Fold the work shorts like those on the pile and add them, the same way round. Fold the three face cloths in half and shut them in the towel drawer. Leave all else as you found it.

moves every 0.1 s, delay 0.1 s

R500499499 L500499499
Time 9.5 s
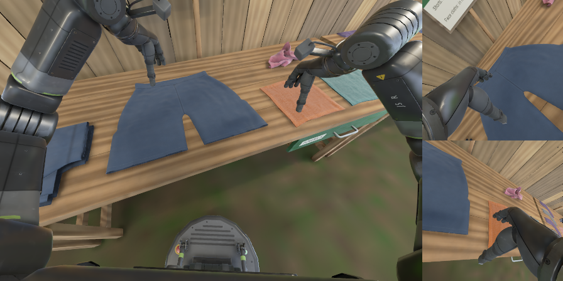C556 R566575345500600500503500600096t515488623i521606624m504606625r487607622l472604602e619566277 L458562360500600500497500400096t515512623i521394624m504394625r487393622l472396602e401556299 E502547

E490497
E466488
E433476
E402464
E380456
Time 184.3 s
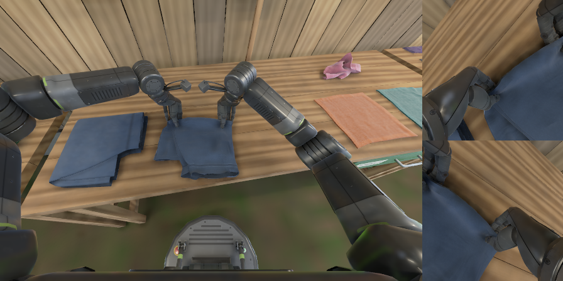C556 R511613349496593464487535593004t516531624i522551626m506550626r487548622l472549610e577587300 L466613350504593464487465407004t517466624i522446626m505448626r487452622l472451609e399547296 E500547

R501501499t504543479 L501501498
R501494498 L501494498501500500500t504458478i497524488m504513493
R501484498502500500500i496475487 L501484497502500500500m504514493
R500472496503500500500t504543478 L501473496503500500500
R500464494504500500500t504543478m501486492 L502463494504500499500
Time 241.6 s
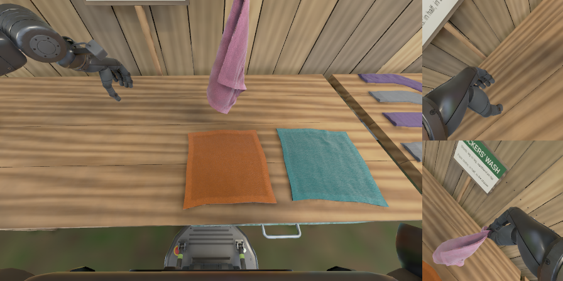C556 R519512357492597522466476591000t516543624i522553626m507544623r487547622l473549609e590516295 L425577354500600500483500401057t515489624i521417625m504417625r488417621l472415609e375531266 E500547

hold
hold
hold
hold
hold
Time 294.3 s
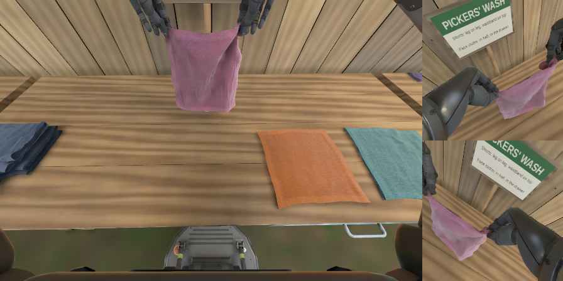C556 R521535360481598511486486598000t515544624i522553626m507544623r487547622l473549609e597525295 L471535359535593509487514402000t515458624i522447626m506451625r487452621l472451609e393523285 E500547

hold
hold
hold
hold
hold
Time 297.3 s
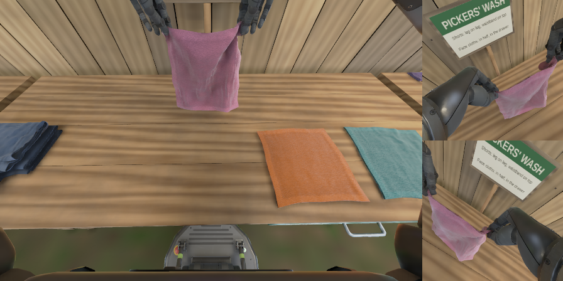C556 R521535360481598511486486598000t515544624i522553626m507544623r487547622l473549609e596525295 L472535360535593509487514402000t515458624i522447626m506451625r487452621l472451609e394523285 E500547

R500499508 L501499508 B492501500
R501500509e496499502 L501499509 B491501500
R502499511e495498502 L502498510 B490501500
R502498511 L502498511 B488501500
R502499512 L502500512 B487501500
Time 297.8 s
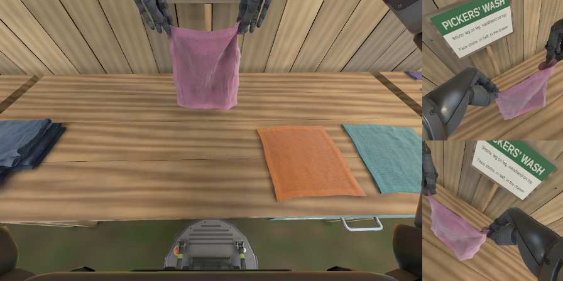C556 R521536365481598511486486598000t515544624i522553626m507544623r487547622l473549609e594525296 L472535365535593509487514402000t515458624i522447626m506451625r487452621l472451609e396523287 E500547

R502498513 L502499513 B487502500
R502498514 L502499514 B486502500
R502499515 L501499515 B485502500
R502499515 L501498515 B485501500
R502498515 L503498515 B485501500
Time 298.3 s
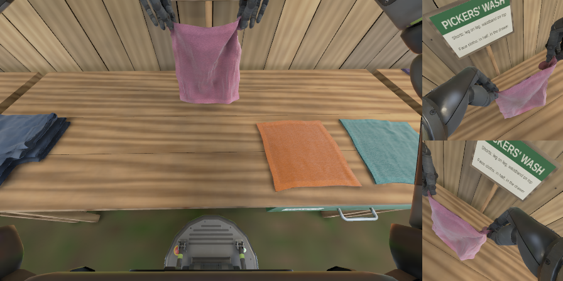C556 R522536373481598511486487598000t515544624i522553626m507544623r487547622l473549609e591526298 L473536372535593508487514402000t515458624i522447626m506451625r487452621l472451609e401524291 E500547

R503499517 L503499517 B484502500
R502499517 L503499517 B483502500
R501499517 L501498517 B483502500
R501498516 L502498516 B483502500
R503499517 L502499517e517498508 B483502500
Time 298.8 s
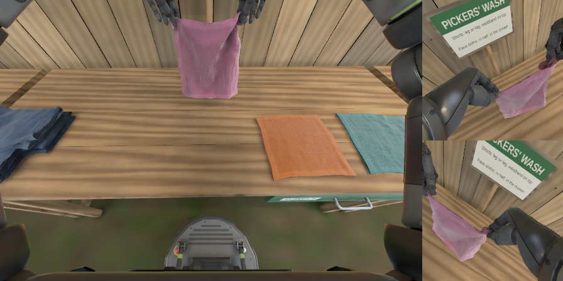C556 R523535381481598511486486598000t515544624i522553626m507544623r487547622l473549609e585526300 L474535381535593508487514402000t515458624i522447626m506451625r487452621l472451609e408524295 E500547

R502499516 L502499517 B484501500
R502499516 L502498516 B484501500
R502499516 L503500516 B484502500
R503498515 L502499515 B485502500
R501497514 L501498514 B486501500
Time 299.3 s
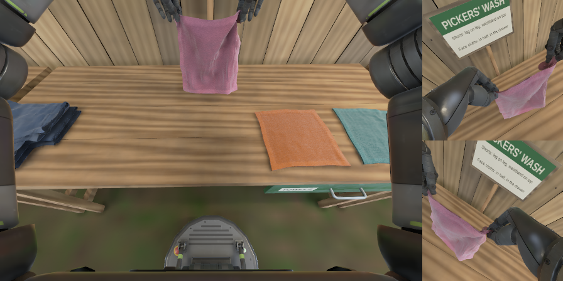C556 R523536391481598511486487598000t515544624i522553626m507544623r487547622l473549609e578526303 L475536390535593508487514402000t515458624i522447626m506451625r487452621l472451609e416524300 E500547

R501499514 L501499514 B486501500
R502499513 L502499513 B487502500
R502498511 L502498511 B488502500
R501498511 L501499511 B489501500
R501499509 L501499509 B490501500
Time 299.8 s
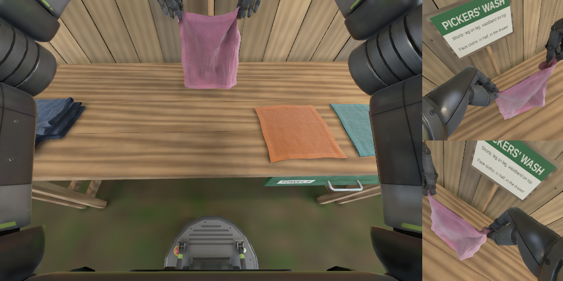C556 R524536398481598511486487598000t515544624i522553626m507544623r487547622l473549609e569525305 L475536398536593509487514402000t515458624i522447626m506452625r487452621l472451609e426524303 E500547

R502499508 L502499508 B492501500
R501499507 L502499507 B493501500
R501499505 L501499506 B494500500
R501499503 L500499503 B495500500
R501499501 L501498501 B496500500
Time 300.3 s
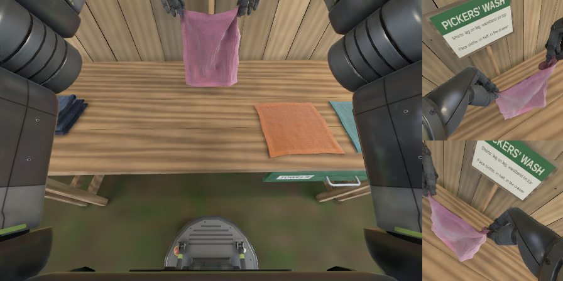C556 R525536403481598511486487598000t515544624i522553626m507544623r487547622l473549609e560523305 L476536403536593508487514402000t515458624i522447626m506452625r487452621l472451609e436524304 E500547

R500499500
R500499499 L500499499
hold
hold
hold
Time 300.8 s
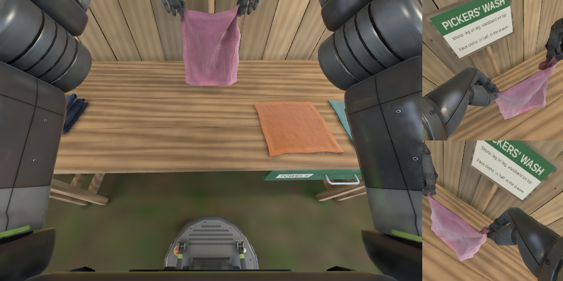C556 R525536404481598511486486598000t515544624i522553626m507544623r487547622l473549609e556522305 L476536404535593509487514402000t515458624i522447626m506452625r487452621l472451609e439524304 E500547

hold
hold
hold
hold
hold
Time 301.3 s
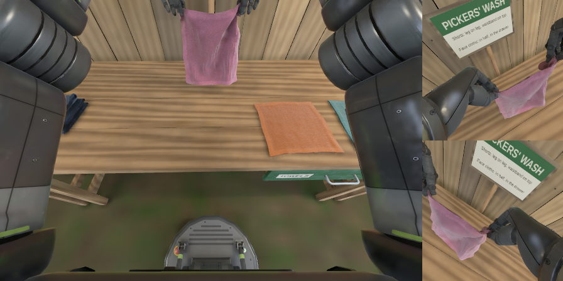C556 R525536404481598511486486598000t515544624i522553626m507544623r487547622l473549609e556522305 L476536404535593509487514402000t515458624i522447626m506452625r487452621l472451609e439523304 E500547

hold
R499503493 L498503493
R498508488 L496508489500500501500
R497514483 L492513484500500502500
R495516480 L493515481
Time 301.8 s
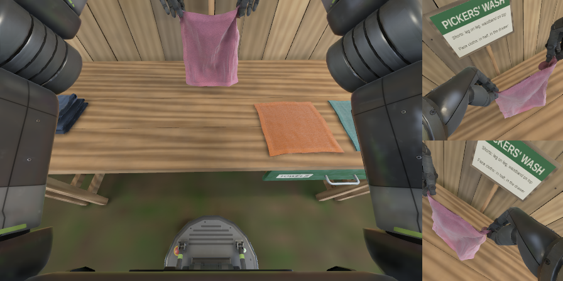C556 R524537402481598511487486598000t515544624i522553626m507544623r487547622l473549609e563525305 L475537402535593509487514402000t515458624i522447626m506452625r487452621l472451609e432525304 E500547

R496518479 L493517479500500501500
R497518478500499500500 L495518479501500502500
R498518479501499500500 L497518479
R500517479 L499517479501500501500
R500518478502500501500 L499517479502500500500
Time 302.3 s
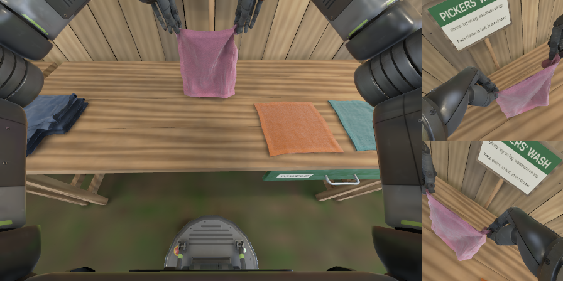C556 R523546393481597512486485598000t515544624i522553626m507544623r487547622l473549609e580532304 L472546393532594510487515402000t515458624i522447626m506452625r487452621l472451609e414530300 E500547

R500517478 L499518479502500500500e477506490
R499518478502499501500e522511493 L499517478502500500500
R499517479502499500500e519509493 L500517478502500500500
R500518479502500500500e519509492 L499517478502500500500
R500517479 L500517479502500500500
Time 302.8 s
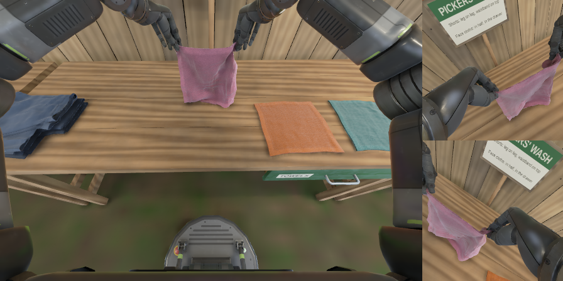C556 R522556383480597515486482597000t515544624i522553626m507544623r487547622l473549609e592538301 L472555383532594513487518403000t515458624i522447626m506452625r487452621l472451609e402533295 E500547

R500517479502500501500 L499517479502500500500
R500517479 L500517479
R500517479502499500500 L500518479502500501500
R500517479502500500500 L500517479502500501500
R501517479502500500500 L500517478502500500500
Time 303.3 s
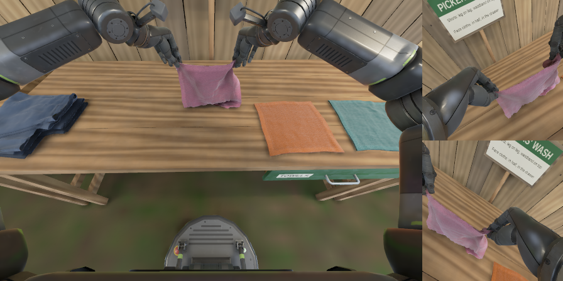C556 R522564373480596519486478597000t515544624i522553626m507544623r487547622l473549609e600543297 L471564373531593517487522403000t515458624i522447626m506451625r487452621l472451609e393538290 E500547

R500517478 L500517478502500500500
R500517478502500500500 L500517479502500500500
R500518479 L500517479502501500500
R500517479502499501500 L500517479502500500500e490507491
R500517479502499501500 L500517479502500501500
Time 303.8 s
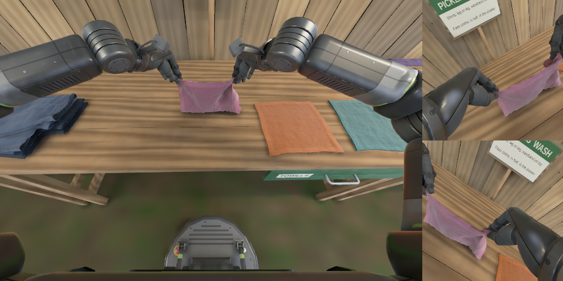C556 R522574363480595522486475596000t515544624i522553626m506544623r487547622l473549609e606548294 L471573363531593520487525404000t515458624i522447626m506451625r487452621l472451609e387542285 E500547

R500517479 L500517478502500501500
R501518479502500500500e508508493 L500518479502500500500
R500517479502500500500 L500517479502500500500
R500517479502500500500 L500517479502500500500
R500517479502500500500 L501517478502500500500
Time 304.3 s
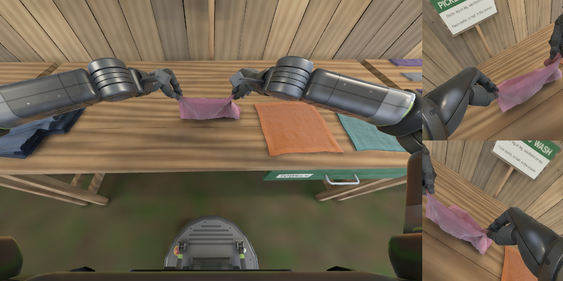C556 R522583353479594526486471595000t515543624i522553626m506544623r487547622l473549609e611553290 L471583353531592524487529405000t515458624i522447626m506451625r487452621l472451609e383547281 E500547

R500517479502500501500 L500517479502500500500
R501517479502500501500 L500518479502500501500
R501517479503500500500 L500518479503500501500
R500517479 L501517479e496510494
R500517478502500500500 L501517479502499500500e495509494
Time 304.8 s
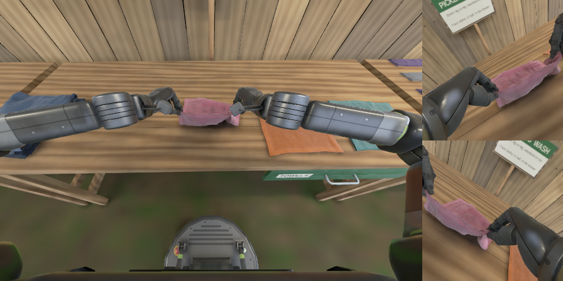C556 R522593343478593530486467593000t515543624i522553626m506544623r487547622l473549609e614561286 L471593342530591528487533407000t515458624i522447626m506451625r487452621l472451609e379554277 E500547

R500517478502500501500 L500517479502499500500e496510494
R500517479502500501500 L500518479503500500500e496513493
R500518479502500500500 L500517479
R500517479503500500500e502511494 L500517478502500500500
R500517479 L500517478502500501500
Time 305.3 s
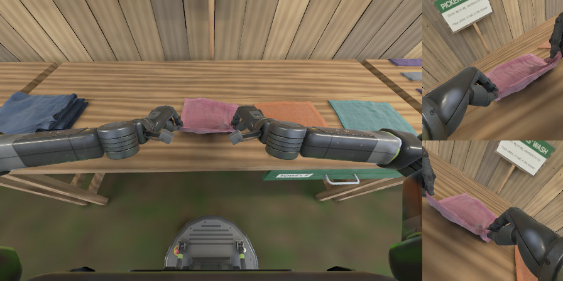C556 R522601333478592533487464592000t515543624i522553626m506544623r487547622l473549609e616566283 L471601333530590531487536408000t515458624i522447626m506451625r487452621l472451609e377559274 E500547

R501516479502500500500 L501517479503500501500
R501517480502500500500 L501516480
R500514483 L501514482502500500500
R500511486502500501500 L500512485
R500508489 L500508489501500500500
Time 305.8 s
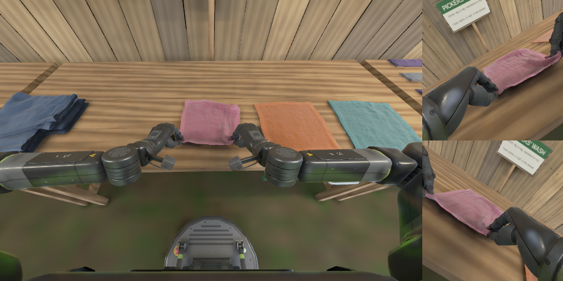C556 R523610324477591536487461591000t515543624i522553626m506544623r487547622l473549609e616573280 L471609324529589535487540409000t515458624i522447626m506451625r487452621l472451609e376566271 E500547

R500505493 L500504494
hold
hold
hold
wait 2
R500499500 L500499500501499500500
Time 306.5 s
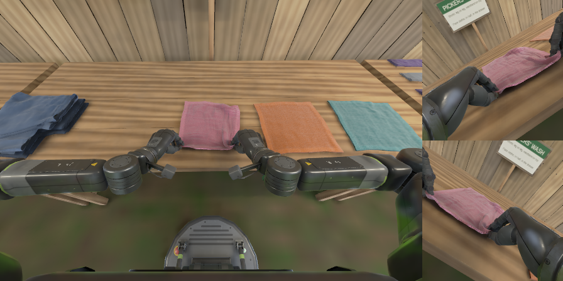C556 R522612322477590537487459591000t515543624i522553626m506544623r487547622l473549609e617576279 L471612321529589535487540409000t515458624i522447626m506451625r487452621l472451609e376568270 E500547

hold
hold
hold
R500498499t504534480i496477489m498497497r500503500l499503500 L499498499t505467481i497523489m499508495r500498501l500498500
R500497499t502512493i499495497m498509501r500508500l497510501 L499497499t502487493i499507496m499495499r500491501l498491501
R501496499t500487499i499513499m499524503r498525502l498521501 L499496499t500513500i499487499m499485500r499480501l499479501
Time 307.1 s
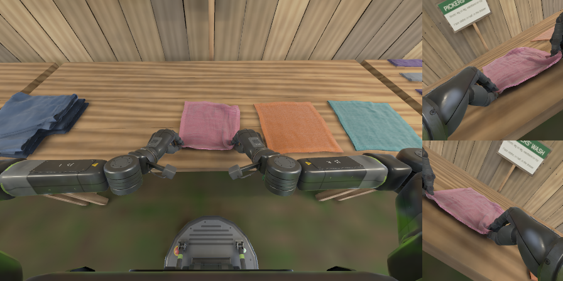C556 R522612322477590537487459591000t515543624i522553626m506544623r487547622l473549609e617576279 L471612322529589536488541410000t515458624i522447626m505451625r487452621l472451609e376568270 E500547

R501496499t500477501i499519499m500524503r499527502l500522500 L499496499t499522501i499481499m500481501r499478500l500478500
R502496499t501472501i498519498m500517502r500518500l501513499 Lt500525501i499480498m500483500r501486500
Rt500482501i498515498m499514501r501506498l501508499 L499498499t500515501i500488500m500487501r501491499l501492499
R502497500t500494500i498509498m499511500r501500498l501504499 L498498500t500504500i500497500m500493500l501496499
R502496500t500501500m500510500 L497497500
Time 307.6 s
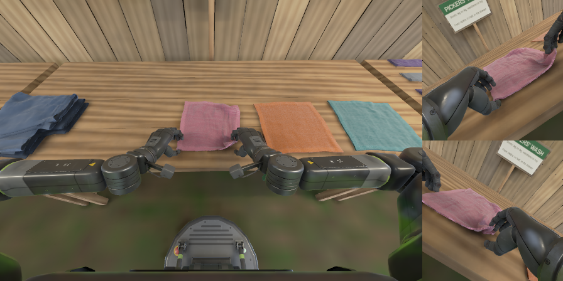C556 R523611322477590537487459590038t515519624i521574625m504569625r487574622l471572609e617575279 L471611322529589536488541410038t515480624i521426625m504430625r487429622l472426610e376568269 E500547

R504495499i499501500 L497496499r500499500l501499500
R505494499i500499501m500502500 L496495499
R506492501i500497501 L494492501
R507489503i500495501m500499500 L492489503
R509484506i500495501m500498501e508484496 L490484506
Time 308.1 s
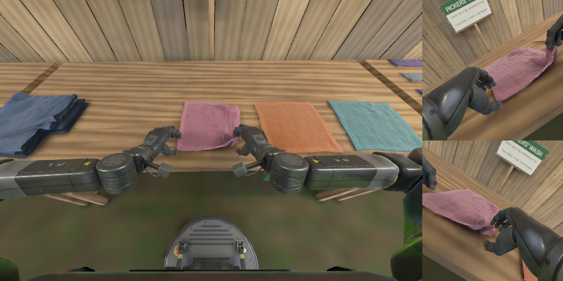C556 R525608322477590537487459590043t515520624i520578625m504578625r487573621l472575609e620572277 L468609322529588536488541410038t515480624i521427625m504426625r487426621l473424609e374565266 E500547

R512480509i500495501m501497501 L489479509m500501500
R513476513i501496500 L488474514e493480492
R514473516m501497500 L488471517
R512473517m500498500 L489472517
R510475515i500499500 L491474515
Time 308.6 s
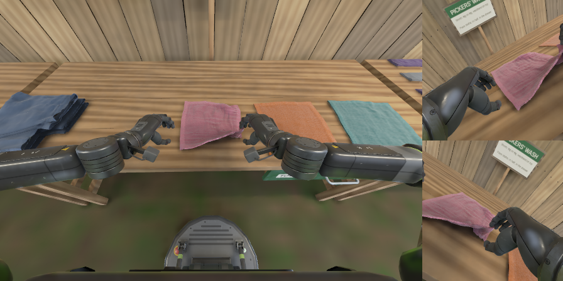C556 R530598327477590537487459591038t515520624i521573625m504574626r487573621l472575609e624564274 L463599327529589536488541410038t515480624i521427625m504427625r487426621l473424609e371558263 E500547

R507481511 L494481511
R505487508i500501500 L496487507
L498494503
R501497500 L499497500
hold
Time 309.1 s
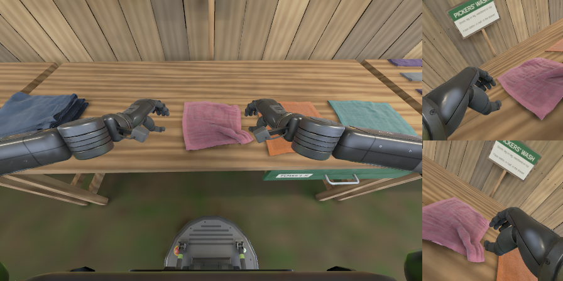C556 R533591333477590537487460591038t515520624i521573625m504573626r487573621l472575609e625559273 L460591333529589536488541409038t515480624i521427625m504427625r487426621l473424609e370554262 E500547

hold
hold
R499499503498500498500
R499499507495501497500
R498499511492501496500
R498500513490502495500e488488518
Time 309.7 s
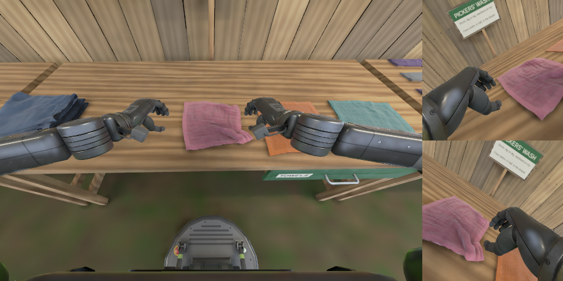C556 R533590334479591535487462592038t515520624i521573625m504573626r487573621l472575609e624558275 L460590333529589536488541410038t515480624i521427625m504427625r487426621l473424609e370554262 E500547

R497500515490502494500
R497500515490502494500
R498501514489501494500
R498500514489501494500
R497501515489502494500
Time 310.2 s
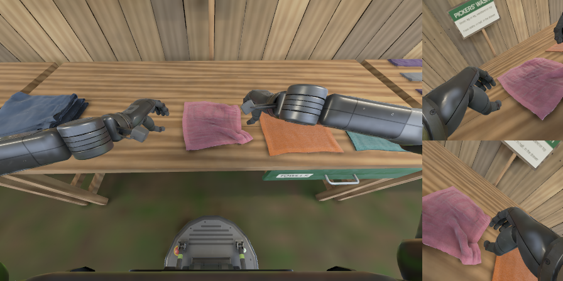C556 R533591341489598518487481597038t515520624i521573625m504573626r487573621l472575609e618553283 L460591333529589536488541410038t515480624i521427625m504427625r487426621l473424609e370554261 E500547

R497502515490502494500
R498503515490502494500
R498502515490501494500
R498502516489501494500
R497503516489500495500
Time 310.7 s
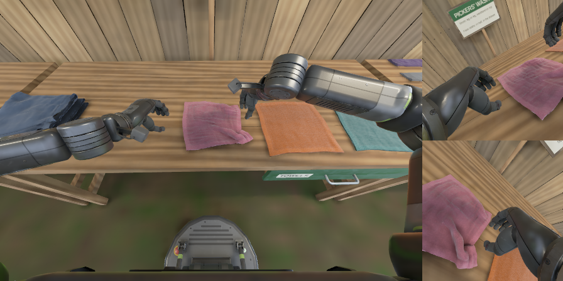C556 R532593349500600498488502599038t515520624i521573625m504573626r487573621l472575609e606550294 L460591333529589536488541410038t515480624i521427625m504427625r487426621l473424609e370554261 E500547

R497504516489500495500
R497505516490500495500e477494515
R498507517490500494500
R498508517490499495500
R498509516489499495500
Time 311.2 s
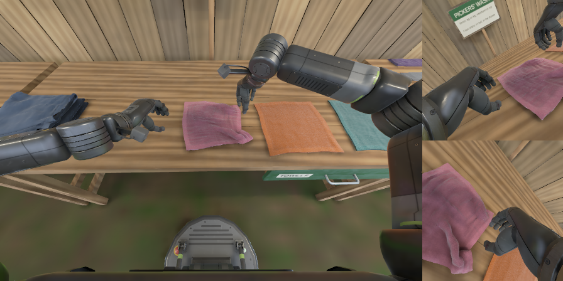C556 R530596356510597479490522597038t515520624i521573625m504573626r487573621l472575609e595548301 L460590332529589536488541410038t515480624i521427625m504427625r487426621l473424609e370554261 E500547

R498511516489500495500
R499513516490500495500
R500516517491500495500
R501520514
R501522511
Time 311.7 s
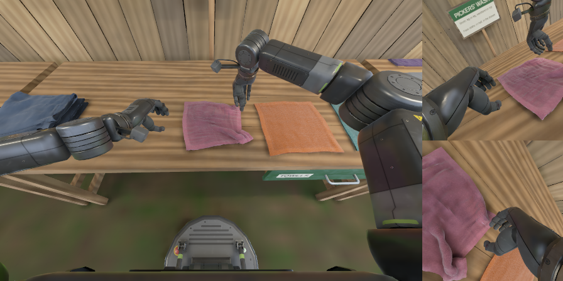C556 R530602364517591463492539592038t515520624i521573625m504573626r487573621l472575609e583549306 L460590332529589536488541410038t515480624i521427625m504427625r487426621l473424609e370554261 E500547

R501521508
R502515506
R501508503
R501503500500500500500
hold
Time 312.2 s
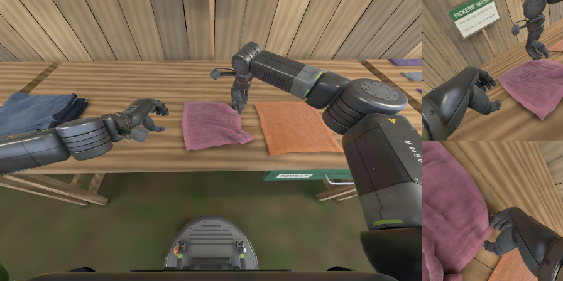C556 R530611368518591462492540591037t515520624i521572625m504573626r487573621l472575609e579554307 L460590332529589536488541410038t515480624i521427625m504427625r487426621l473424609e370554261 E500547

hold
R502499502 L501499500
R504499504i500502501
R505500507
R506500509
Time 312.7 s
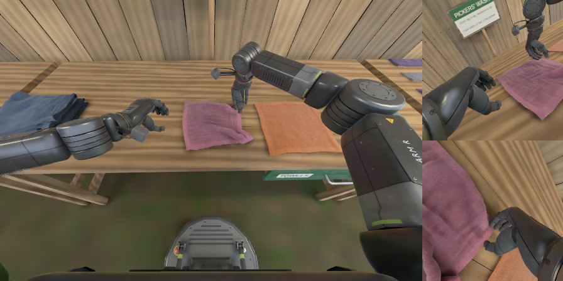C556 R531611369518590461492541591037t515520624i521572625m504573626r487573621l472575609e579554307 L460590333529589536488541410038t515480624i521427625m504427625r487426621l473424609e370554261 E500547

R507500510
R507500510i500504500
R507500510
R507500510
R507500509i500504501
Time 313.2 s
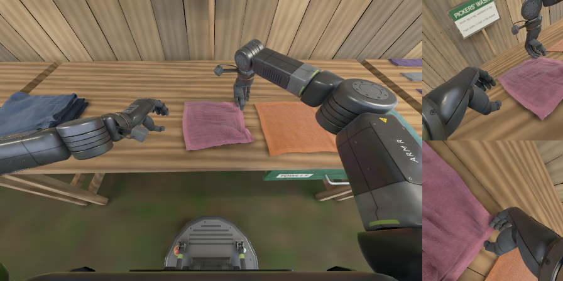C556 R533611374518590461492541591037t515520624i521572625m504573626r487573621l472575609e576554308 L460590333529589536488541410038t515480624i521427625m504427625r487426621l473424609e370554261 E500547

R506500508500499500500i500504501
R505500506i500505501
R504500505
hold
hold
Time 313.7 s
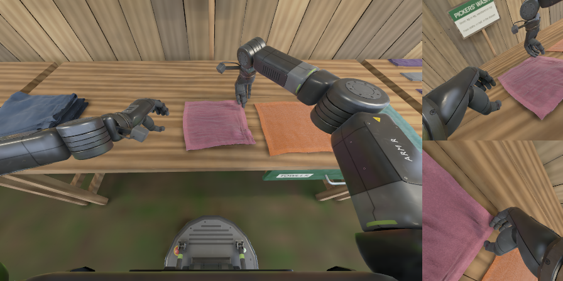C556 R536611378518590461491541591037t515520624i521572625m504573626r487573621l472575609e573554309 L460590333529589536488541410038t515480624i521427625m504427625r487426621l473424609e370554261 E500547

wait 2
Ri500505500
R502500499
R502493499e500493500
R503484499i500505501
R505475498503501502500
R508471495506502503500i500498500
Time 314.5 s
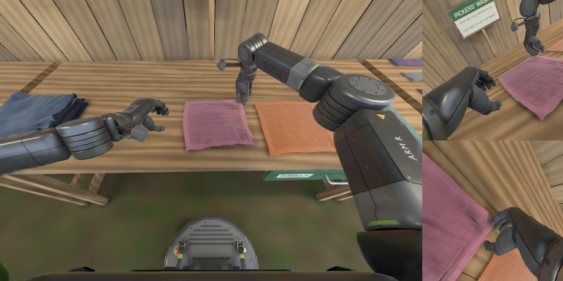C556 R536607378518591462491540591040t515520624i521577626m504573626r487573621l472575609e573552309 L460590332529589536488541410038t515480624i521427625m504427625r487426621l473424609e370554261 E500547

R511470491509503504500i500496499
R512472487510503504500i500496499
R513474482511504504500
R515475477511504504500i500499500
R517478473510503505500
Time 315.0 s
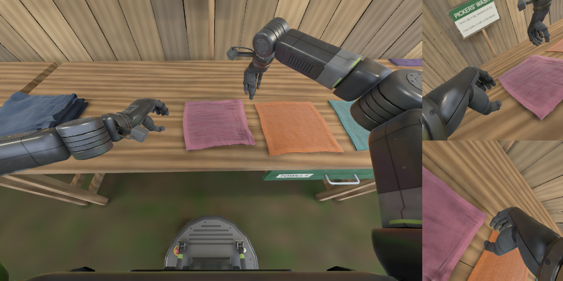C556 R541594373510597477494524597038t515520624i521574625m504573626r487573621l472575609e589547303 L460590332529589536488541410038t515480624i521427625m504427625r487426621l473424609e370554261 E500547

R518481471510503505500e541494475
R518485469509503504500
R517487468509503503500
R516490470507502503500
R515493473506502503500
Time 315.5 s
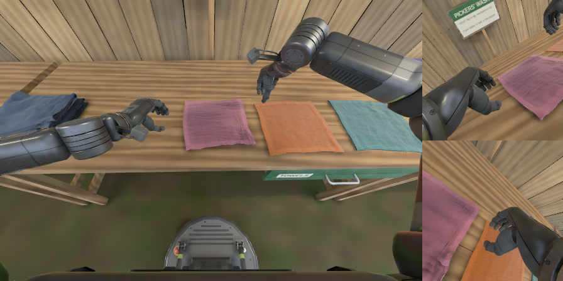C556 R549586360503600493498507600038t515520624i521573625m504573626r487573621l472575609e609545291 L460590332529589536488541410038t515480624i521427625m504427625r487426621l473424609e370554261 E500547

R513495477505501502500
R510497482504501501500
R506498489
hold
hold
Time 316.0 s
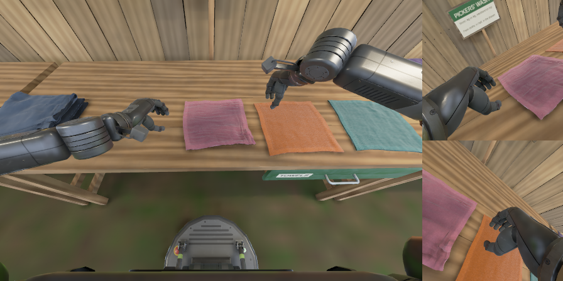C556 R554585351500600500500500600038t515520624i521573625m504573626r487573621l472575609e619546282 L460590333529589536488541410038t515480624i521427625m504427625r487426621l473424609e370554261 E500547

hold
B498498500
B489493500
R501498498500500501500 B477485500
B465477500
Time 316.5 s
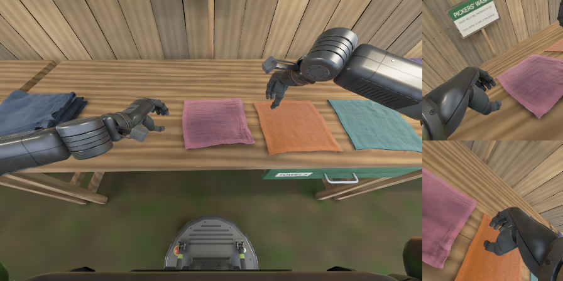C556 R554585351501600499500501600038t515520624i521573625m504573626r487573621l472575609e619546281 L460591332529589536488540409038t515480624i521427625m504427625r487426621l473424609e370553261 E500547

R504497495 B456471499
B451469499
B452469499
B455471500
B463476500
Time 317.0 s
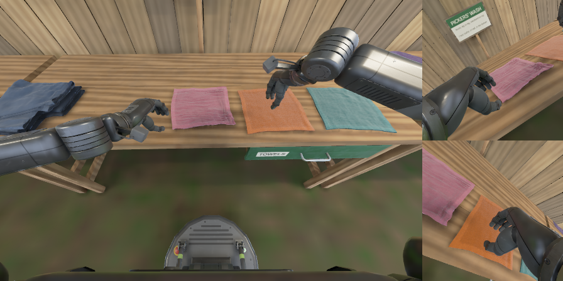C556 R554584351499600500500500600038t515520624i521573625m504573626r487573621l472575609e617546284 L460590333529588536488541410038t515480624i521427625m504427625r487426621l473424609e368554264 E500547

B473482500
B486490500
hold
hold
hold
